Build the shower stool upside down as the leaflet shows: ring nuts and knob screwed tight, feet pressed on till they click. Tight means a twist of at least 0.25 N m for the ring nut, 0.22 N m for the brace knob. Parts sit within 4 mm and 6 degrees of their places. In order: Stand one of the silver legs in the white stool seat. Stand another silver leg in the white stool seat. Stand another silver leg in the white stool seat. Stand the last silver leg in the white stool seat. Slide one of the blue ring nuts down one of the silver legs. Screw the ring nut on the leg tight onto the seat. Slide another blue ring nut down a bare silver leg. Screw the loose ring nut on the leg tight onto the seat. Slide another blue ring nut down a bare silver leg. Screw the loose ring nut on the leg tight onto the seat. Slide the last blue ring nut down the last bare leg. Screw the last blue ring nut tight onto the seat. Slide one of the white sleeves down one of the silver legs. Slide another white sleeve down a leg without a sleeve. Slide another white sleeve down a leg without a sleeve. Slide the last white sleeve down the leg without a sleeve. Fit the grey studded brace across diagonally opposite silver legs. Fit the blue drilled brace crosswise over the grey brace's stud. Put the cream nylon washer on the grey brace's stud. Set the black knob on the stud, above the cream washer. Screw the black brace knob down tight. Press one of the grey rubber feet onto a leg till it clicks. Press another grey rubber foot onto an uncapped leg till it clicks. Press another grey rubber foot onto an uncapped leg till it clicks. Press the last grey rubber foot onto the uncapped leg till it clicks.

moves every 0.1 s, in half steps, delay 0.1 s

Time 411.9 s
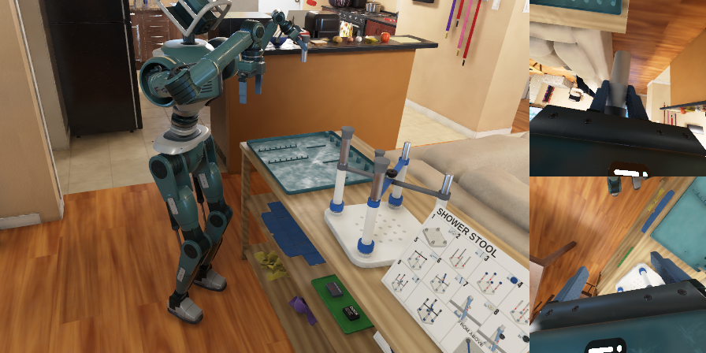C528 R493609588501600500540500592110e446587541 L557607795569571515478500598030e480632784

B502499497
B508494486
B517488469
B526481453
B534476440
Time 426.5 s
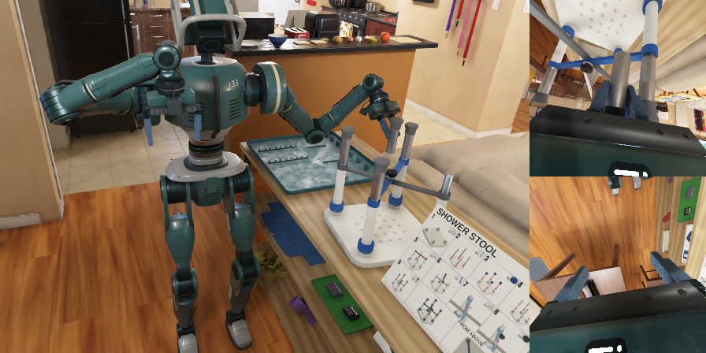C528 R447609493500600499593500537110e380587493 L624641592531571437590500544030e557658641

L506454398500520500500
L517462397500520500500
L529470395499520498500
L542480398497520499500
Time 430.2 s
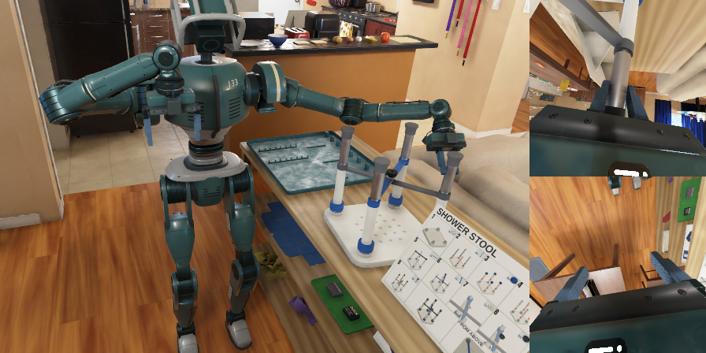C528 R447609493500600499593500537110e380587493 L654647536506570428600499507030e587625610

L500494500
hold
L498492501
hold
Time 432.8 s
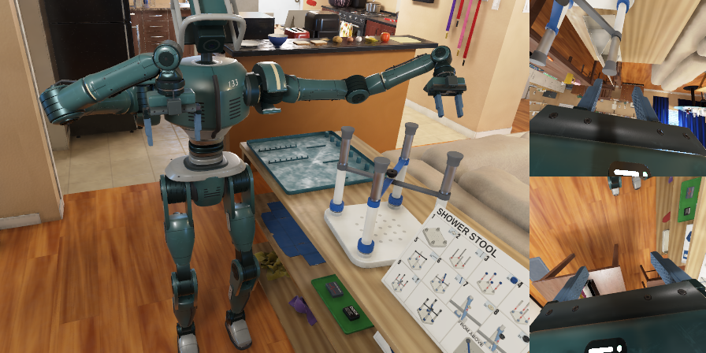C528 R447609493500600499593500537110e380587493 L658610567506570429600499507053e589607618

hold
hold
hold
hold
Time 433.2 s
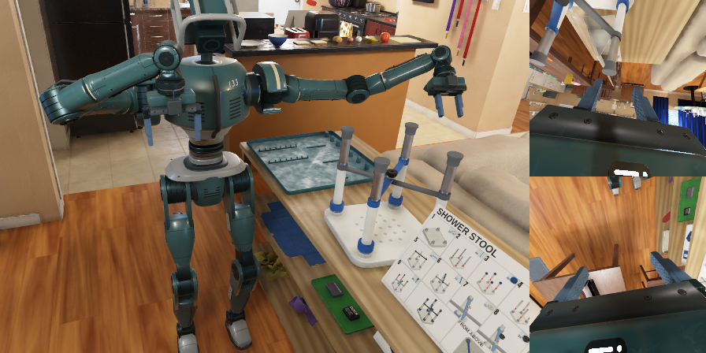C528 R447609493500600499593500537110e380587493 L658610567506570429600499507053e589607618

hold
hold
hold
hold
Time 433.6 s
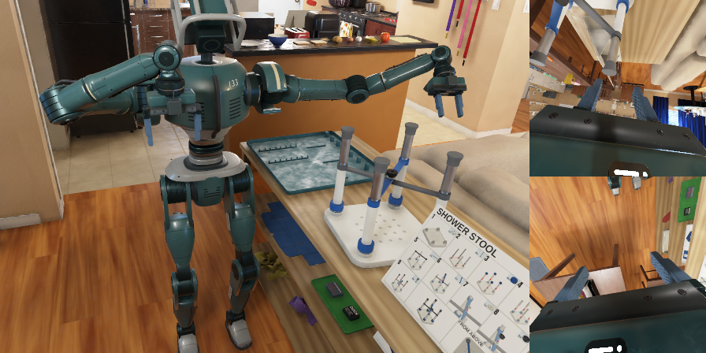C528 R447609493500600499593500537110e380587493 L658610567506570429600499507053e589607618

done
